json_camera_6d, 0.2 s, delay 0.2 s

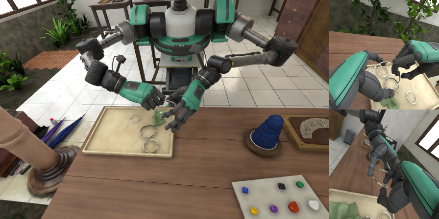R -27 -12 541, 47 61 63, 83 -6 -56, 4, tips 18 33 107, 18 59 108, 6 45 65, -10 42 58, -22 40 52. L 11 -11 536, -75 34 57, 13 -77 63, 85, tips 14 -10 125, 21 -91 125, 4 -130 119, -16 -133 109, -31 -102 103. Base. Camera 515, -9 -71 -70
{"right": {"position": [-0.027, -0.012, 0.541], "rotation": [0.305, -0.787, 0.537, 0.826, -0.062, -0.560], "gripper": 0.004, "thumb": [0.018, 0.033, 0.107], "index": [0.018, 0.059, 0.108], "middle": [0.006, 0.045, 0.065], "ring": [-0.010, 0.042, 0.058], "little": [-0.022, 0.040, 0.052]}, "left": {"position": [0.011, -0.011, 0.536], "rotation": [-0.653, -0.544, -0.527, 0.129, -0.765, 0.631], "gripper": 0.085, "thumb": [0.014, -0.010, 0.125], "index": [0.021, -0.091, 0.125], "middle": [0.004, -0.130, 0.119], "ring": [-0.016, -0.133, 0.109], "little": [-0.031, -0.102, 0.103]}, "base": [0.000, 0.000, 0.000]}

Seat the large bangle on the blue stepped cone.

{"right": {"position": [-0.029, -0.014, 0.539], "rotation": [0.304, -0.787, 0.537, 0.826, -0.063, -0.560], "gripper": 0.007, "thumb": [0.018, 0.031, 0.107], "index": [0.018, 0.062, 0.108], "middle": [0.006, 0.044, 0.073], "ring": [-0.010, 0.041, 0.064], "little": [-0.021, 0.039, 0.057]}, "left": {"position": [0.017, -0.011, 0.533], "rotation": [-0.653, -0.544, -0.527, 0.129, -0.765, 0.631], "gripper": 0.070, "thumb": [0.016, -0.020, 0.124], "index": [0.020, -0.082, 0.125], "middle": [0.004, -0.129, 0.119], "ring": [-0.016, -0.133, 0.109], "little": [-0.031, -0.105, 0.101]}, "base": [0.000, 0.000, 0.000]}
